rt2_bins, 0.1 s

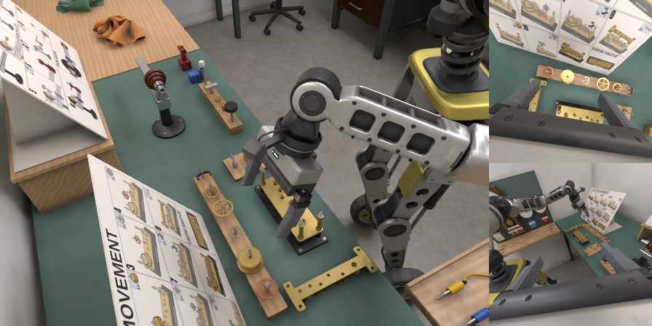R 411 -125 1195, -6 93 -35, 100 7 1, 110. L 489 434 1023, 36 16 -92, 41 -91 0, 110. Base. Camera 505 816 1536, 2 -68 -73, -100 4 -6

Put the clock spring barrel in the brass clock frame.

0 128 128 128 128 128 128 0 128 128 128 128 128 128 0 128 128 128
